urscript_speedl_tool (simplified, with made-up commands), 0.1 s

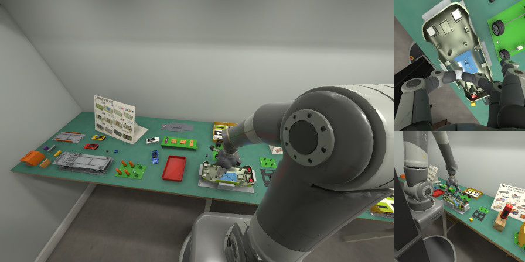R 156 675 364, 3 100 2, 62 -4 78, 10, tips 0 -19 158, 30 100 175, 0 14 160, -30 99 175. Base. Camera 812, 0 71 70, 100 0 0

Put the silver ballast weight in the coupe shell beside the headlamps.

speedl(in_tool([0.265, -0.041, 0.038, 0.01, 0.06, -1.44]), a=5)
rq_move(255)
set_thumb([0.000, 0.000, 0.000])
set_index([0.000, 0.000, 0.000])
set_middle([0.000, 0.000, 0.000])
set_ring([0.000, 0.000, 0.000])
set_base([0.000, 0.000, 0.00])
